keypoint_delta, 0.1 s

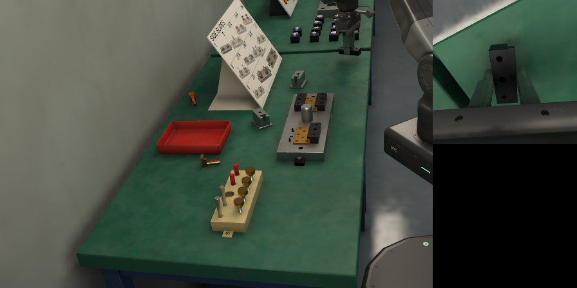R 379 782 1894, 1 100 -1, -57 0 -82, 30. Base. Camera 830, -8 51 86, 99 15 0

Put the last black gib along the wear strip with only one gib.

R491456480481501477517501524
